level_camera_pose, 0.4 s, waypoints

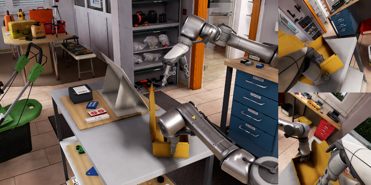R 144 389 1039, 9 99 4, -90 10 -42, 74, tips 9 -10 133, 17 112 134, 7 47 80, -11 43 71. L 126 657 924, 1 100 6, -10 6 -99, 14, tips 16 -36 133, 25 -66 134, 7 -67 135, -11 -68 130. Base. Camera 692, -1 39 92, 100 2 0
R536597510509599504410510458074t500500500i500500500m500500500r500500500 L531664481501600506490506401014t500500500i500500500m500500500r500500500 B500500500

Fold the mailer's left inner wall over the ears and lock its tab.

R517598512509600504409510459073t500501501r500500501 L531665481501600506490506401012t500497499i500499500m500500499
